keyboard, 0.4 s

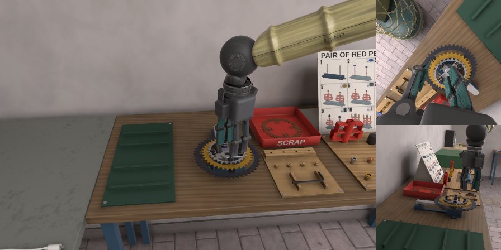R 107 413 547, -1 100 0, -48 0 88, 46. Camera 558, -1 55 84, 100 2 0

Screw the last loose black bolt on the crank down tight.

> d38 r81 s20 z66
